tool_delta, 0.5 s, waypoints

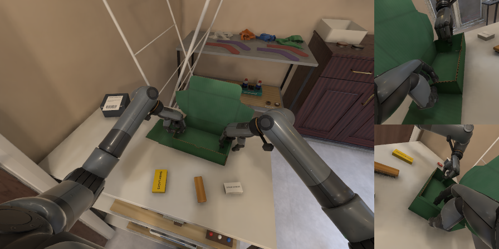R 168 533 415, -8 100 5, -89 -9 44, 16, tips 17 24 123, 25 69 125, 6 44 74, -13 40 67. L -45 548 499, 13 97 -19, -96 7 -26, 0, tips 12 -39 106, 24 -50 109, 6 -45 63, -14 -43 56. Base. Head 17 45. Camera 1384, 0 70 71, 100 0 0

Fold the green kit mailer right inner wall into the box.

R498501502500500500497t500501500i500497499m500500502r500500500 L498500502500501500500t510482489i499517485m500500501r500500501
